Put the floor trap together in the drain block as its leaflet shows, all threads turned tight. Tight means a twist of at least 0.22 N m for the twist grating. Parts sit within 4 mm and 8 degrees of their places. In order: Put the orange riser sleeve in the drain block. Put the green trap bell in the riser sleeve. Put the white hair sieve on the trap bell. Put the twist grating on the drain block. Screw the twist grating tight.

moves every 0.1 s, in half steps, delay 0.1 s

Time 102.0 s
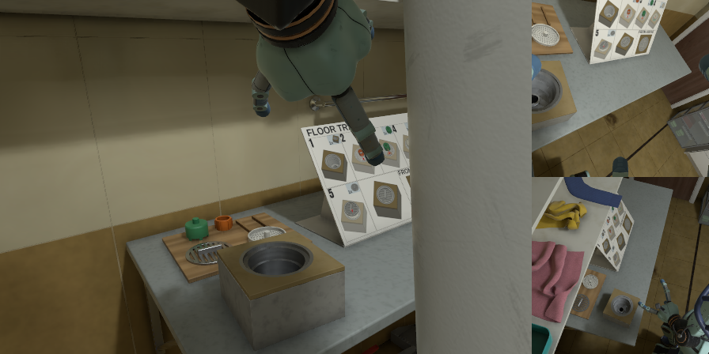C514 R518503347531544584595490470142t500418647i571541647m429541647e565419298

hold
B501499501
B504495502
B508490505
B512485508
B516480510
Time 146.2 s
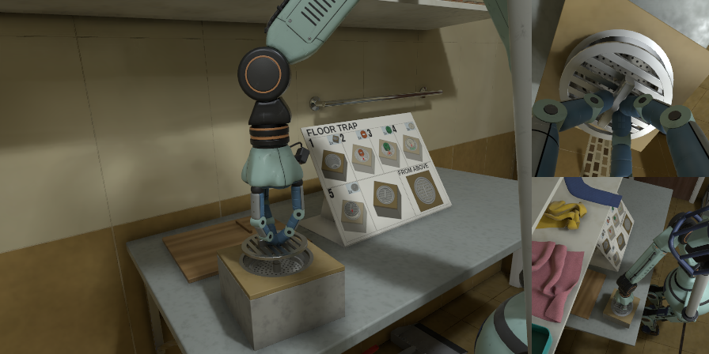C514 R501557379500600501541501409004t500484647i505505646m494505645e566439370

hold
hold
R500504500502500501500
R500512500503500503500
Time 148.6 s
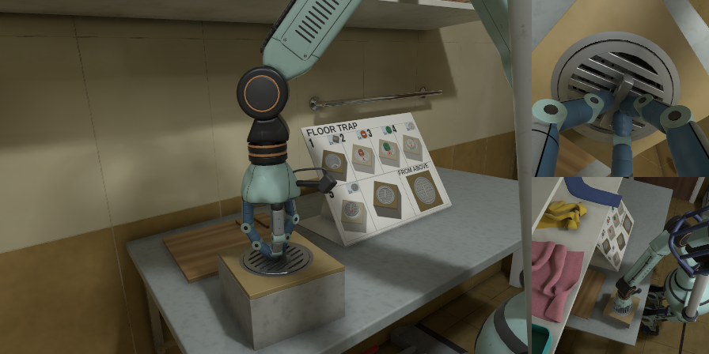C514 R499564380500600500415500447004t500484646i505505646m494505645e561441372

R499500504500600500500
R501500504500602500500
R501500504499600502500
R501500504499600502500
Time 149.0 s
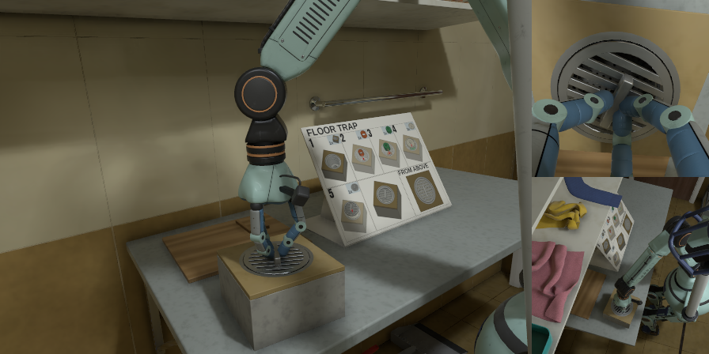C514 R499564381500600500402500519004t500485646i505505646m494505645e561441372

R503500505500600500500
R503500503500600500500
R503500503500600500500
R503500503500594500500
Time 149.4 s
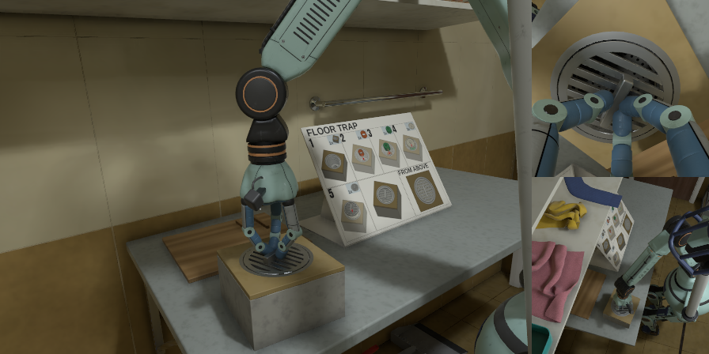C514 R499564381500600500435500576004t500485646i505505646m494505645e561441372

R504500501500588500500
R504500501499566502500
R502500501499542502500t500513494i487491490m512491492
R500500500500520500500t500504498i495497497m504497497
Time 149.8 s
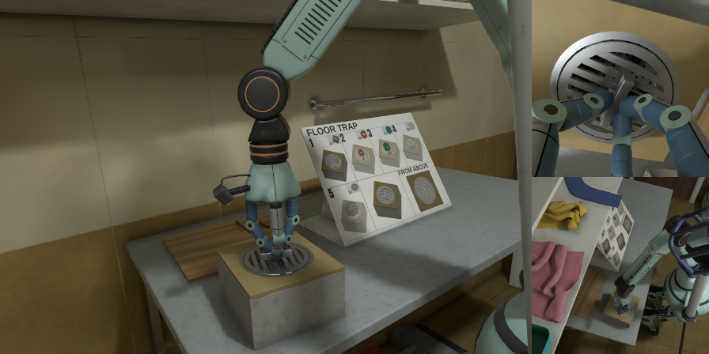C514 R500564382500600500495500600004t500484646i505505646m494505645e562441372

R500500500t500499500i501500500m499501500
Rt500497500i502501500m497501500
Rt500495500i504502500m496502500
Rt500487500i515507500m486506501
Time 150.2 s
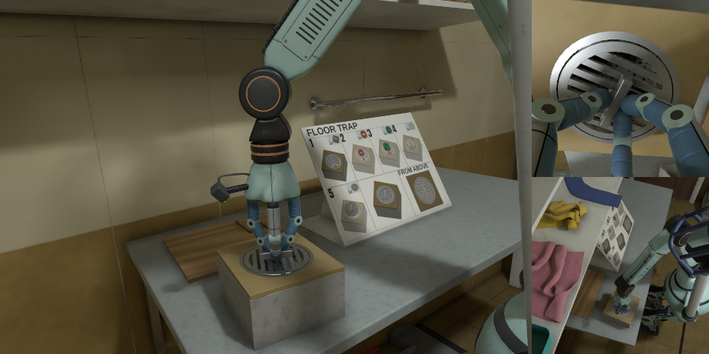C514 R500564382500600500501500600010t500481647i507506646m492507645e562441372

Rt500490500m484507501
Rt500497499m489505501
Rt500502500m495502501
Ri503501500
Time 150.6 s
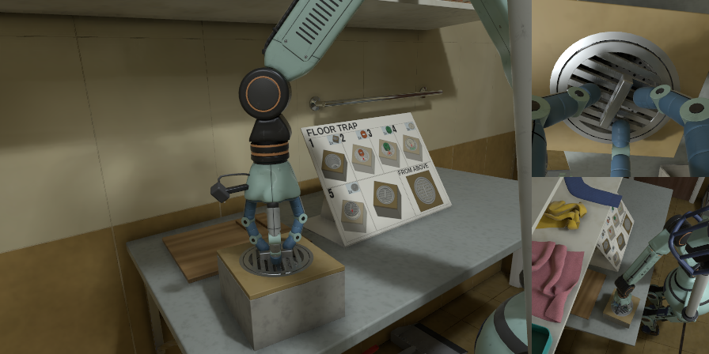C514 R500564382500600500501500600035t500472646i521512646m478513646e562441372

hold
R500498500i501500500
R500494500
R500486500500492500500
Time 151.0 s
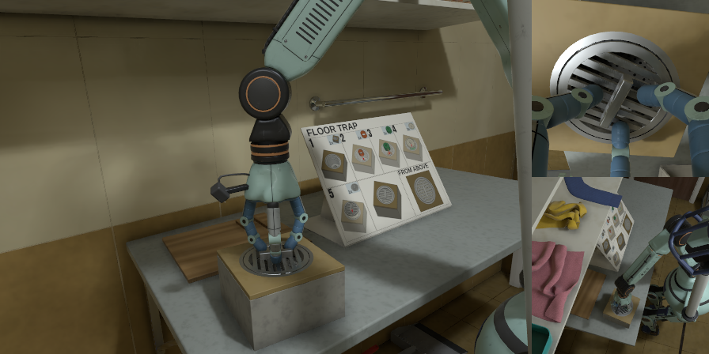C514 R500564382500600500501500600036t500474647i522513646m477513647e562441372

R501480498500480500500
R501482498500452500500
R502490499500424500500
R503496497500404500500
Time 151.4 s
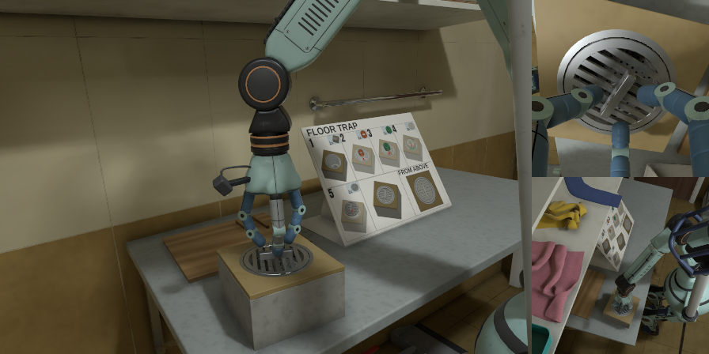C514 R500560381500600500474500597036t500474647i522513646m477513647e564440372

R503498495500396500500
R503500497500396500500
R503500497500396500500
R503500497500392500500
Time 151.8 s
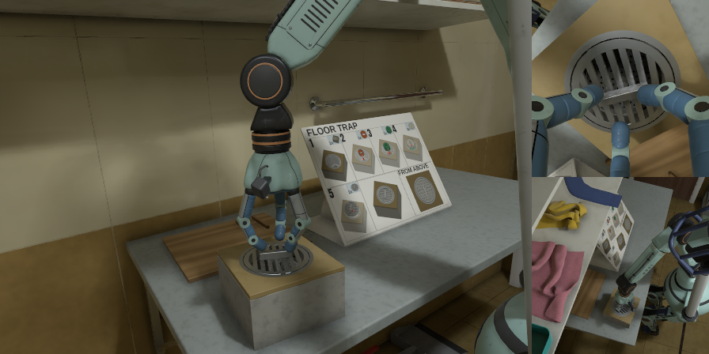C514 R501560381500600500414500550036t500474647i522513646m477513647e565439371

R503500497500394500500
R503500495502392501500
R503500495502394501500
R503500497501392498500
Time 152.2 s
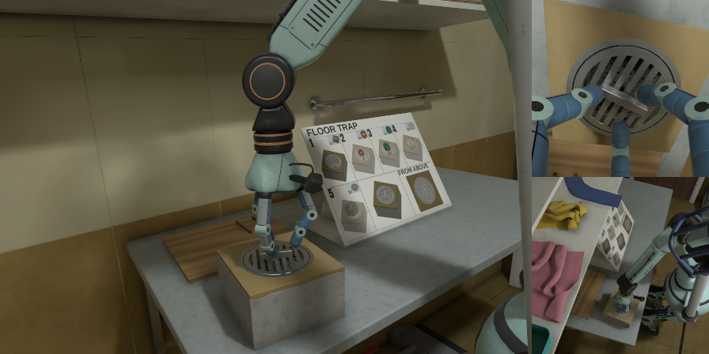C514 R502560380499600500404499472036t500474647i522513646m477513647e566439371

R503500497501394498500
R502500494500394500500
R503500495500400500500
R503500497500424500500
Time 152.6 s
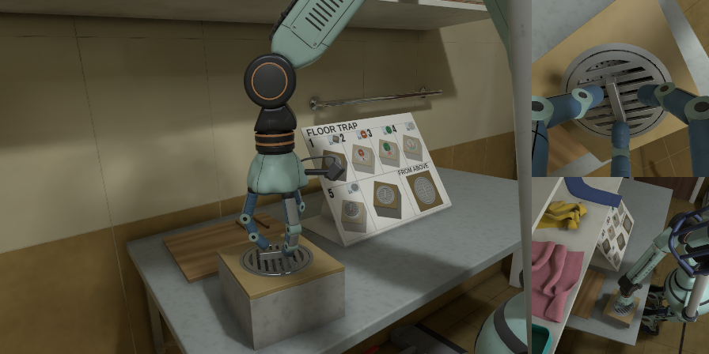C514 R502560379500600500453500412036t500474647i522513646m477513647e566439370

R501500498500448500500
R500500500500472500500
hold
hold
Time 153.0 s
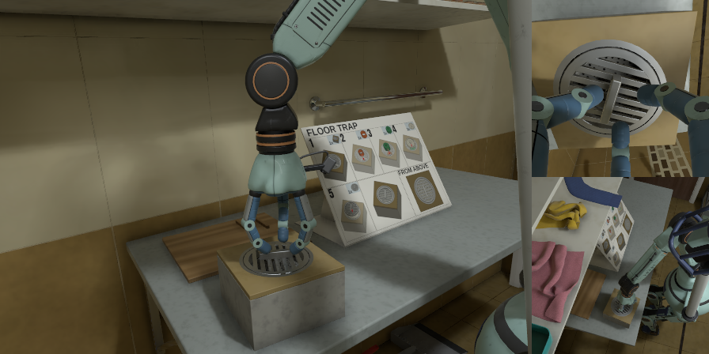C514 R502560378500600500486500401036t500474647i522513646m477513647e566439370

R501506498500504500500
R501512498500508500500
R500516500500510500500
R498518499500514500500
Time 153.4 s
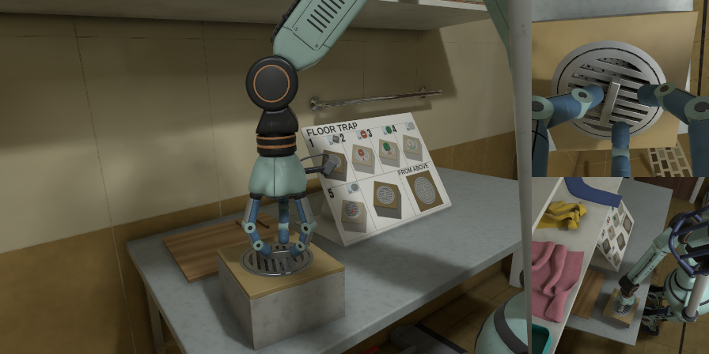C514 R503562378500600500482500402036t500474647i522513646m477513647e565439371

R497512497500534500500
R495504497500558500500
R493502496500580500500
R490502497500596500500
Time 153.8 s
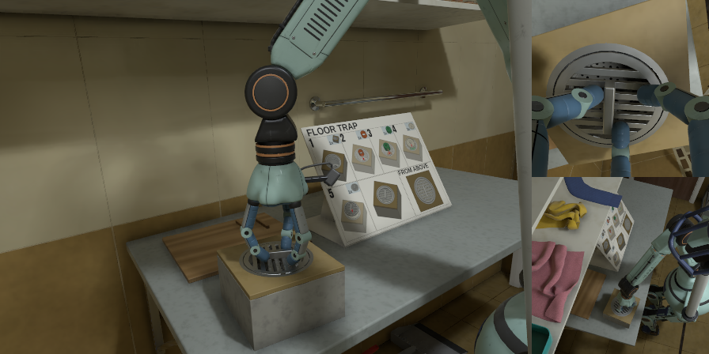C514 R502564378500600500451500413036t500473647i522513646m478514647e563440371

R488500499500602500500
R488500499500606500500t500501499m499498500
R489500501500604500500
R490500506500604500500
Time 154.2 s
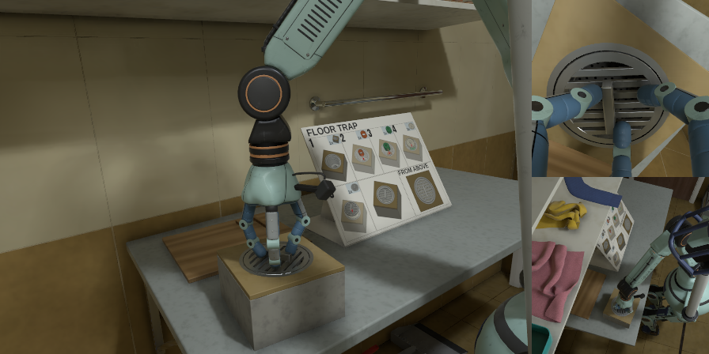C514 R499564377500600500404500472037t500473647i522513646m478514647e561441371

R492502506499604502500t500502499m498498500
R492500508499604502500m498497500
R494500509500604500500
R495500511500604500500t500502500
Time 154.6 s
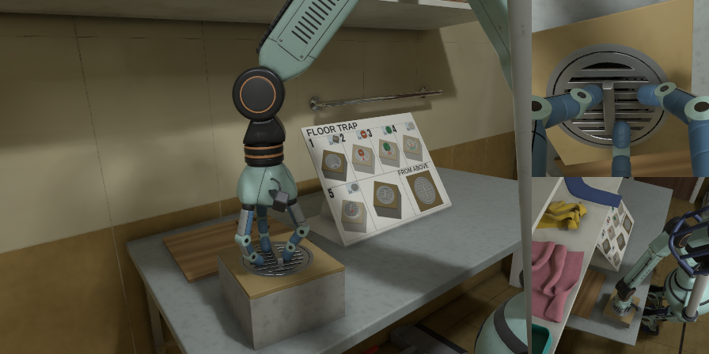C514 R497564379500600500413500548036t500473646i522513646m478514647e560442372

R499500510500600500500
R501500511500598500500
R502500509500586500500
R502500507500568500500
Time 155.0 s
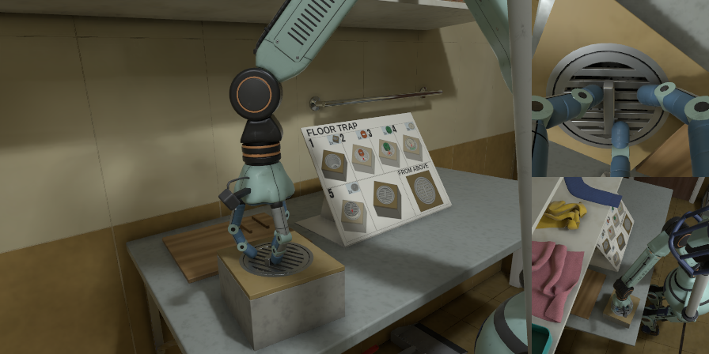C514 R497564381500600500469500595036t500474647i522513646m478513647e559442372

R503500505500556500500
R501500504502550501500t500503499m497496500
R501500504502548501500m495495500
R501500504499544502500
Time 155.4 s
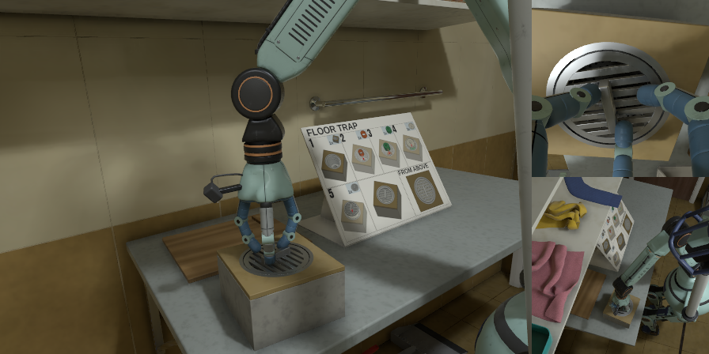C514 R498564382500600500510500599037t500472647i522513646m481516646e560442373

R499500504499534502500t500505498
R499500502500524500500t500506498m492494501
R498500501500514500500t500507498
Rm491494501
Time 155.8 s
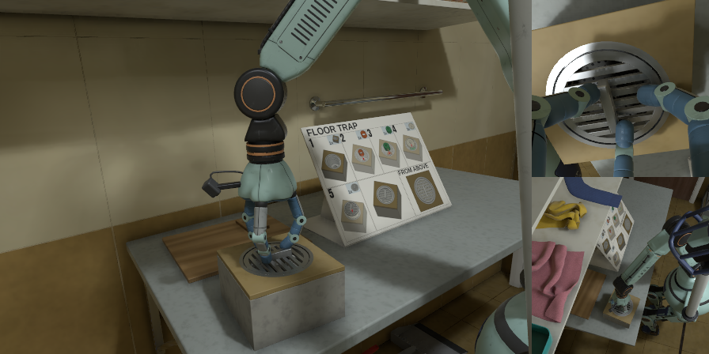C514 R498564383500600500531500595037t500471647i522513646m482516646e560442373

Rt500508498m490493501
Rt500509498m489493502
Rm488493502
R496500501502498501500t500510497m487493502
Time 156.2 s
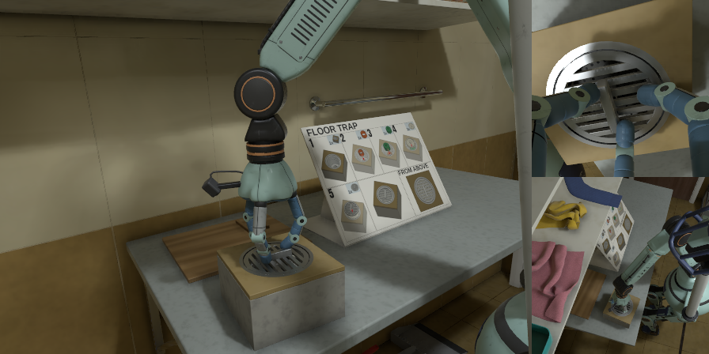C514 R498564383500600499532501595037t500471647i522513646m482516646e560442373

R496498501502494501500m487492502
R496492501500488500500m486492501
R496484499500484500500t500511496m486491501
R501468498501484504500m486490500
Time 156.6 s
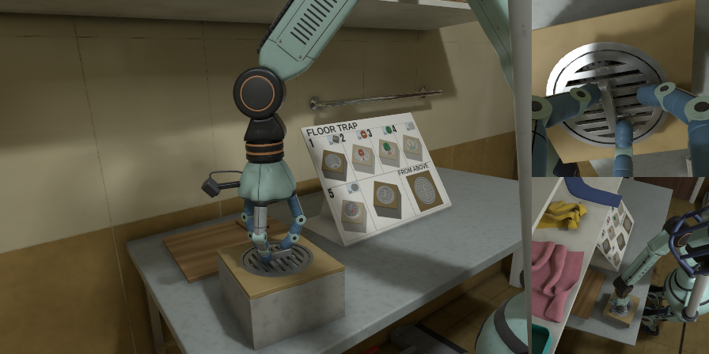C514 R498563383500600500524500597038t500472647i522513646m479515647e561441372

R509456496504486509500t500503497i505503500m484493499
R518440494506492518500t500490501i506504500m494503499
R524428494508498525500t500487503m502507500
R529430493509500527500t500490502m506507500
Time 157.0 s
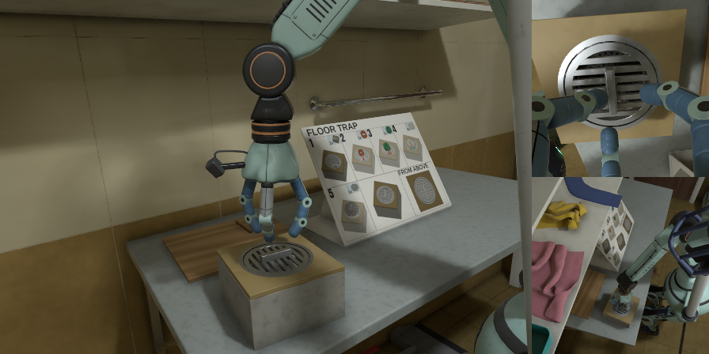C514 R500552382490599503516499599046t500474645i527516646m465510646e577435369

R529438493509500527500t500495501m506505500
R520456493507500520500
R511472497503500513500
R504488499500500506500
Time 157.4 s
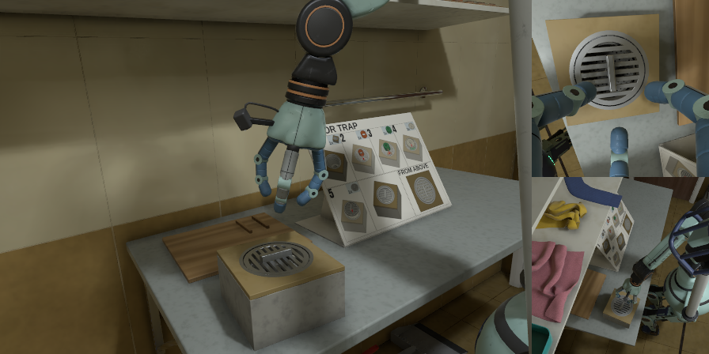C514 R505540381472596509517496598050t500467646i528517646m471517647e595432365

R502498501
hold
hold
hold
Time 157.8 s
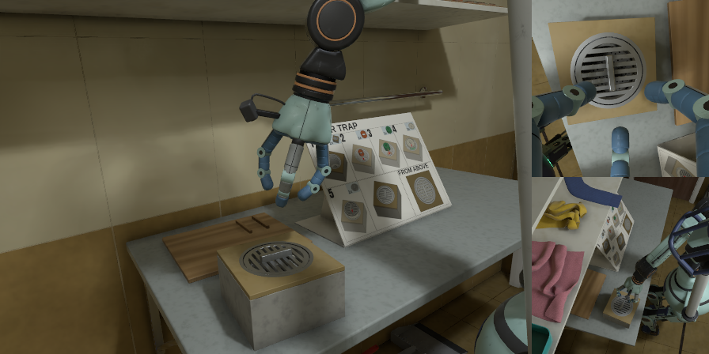C514 R505539381470595509517496598050t500467646i528517646m471517647e596432364

hold
hold
hold
hold
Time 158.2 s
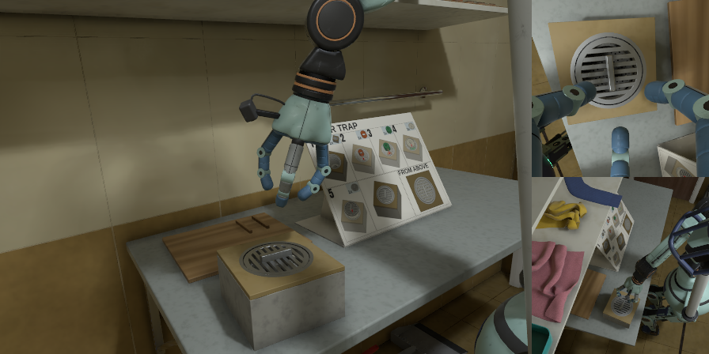C514 R505539381470595509517496598050t500467646i528517646m471517647e595432364

hold
hold
hold
hold
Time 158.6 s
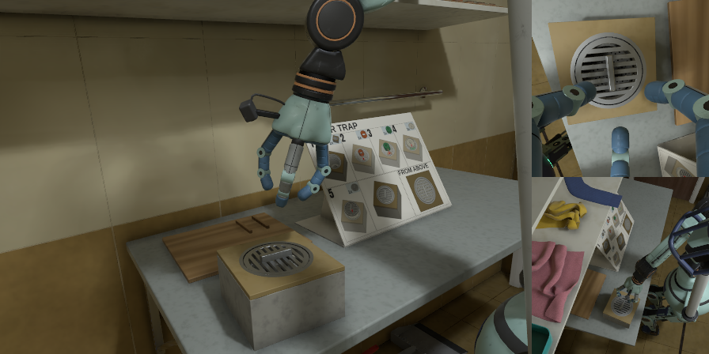C514 R505539381470595509517496598050t500467646i528517646m471517647e595432364

hold
hold
hold
hold
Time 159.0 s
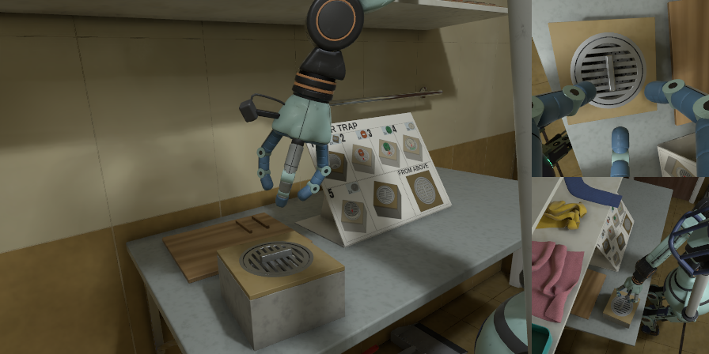C514 R505539381470595509517496598050t500467646i528517646m471517647e595432364

done
